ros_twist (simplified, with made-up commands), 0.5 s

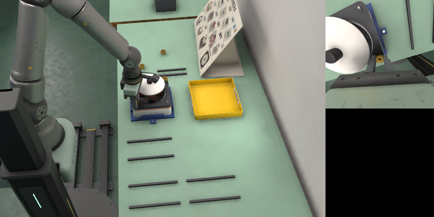R 170 -342 882, 0 0 -100, -97 25 0, 22. Base. Camera -815 -398 1912, 67 -3 -74, -8 -100 -3

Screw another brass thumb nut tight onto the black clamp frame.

twist: {linear: {x: 0.000, y: 0.002, z: 0.002}, angular: {x: 0.00, y: 0.00, z: -2.12}}
gripper: {position: 0.000}
cmd_vel: {linear: {x: 0.000, y: 0.000}, angular: {z: 0.000}}
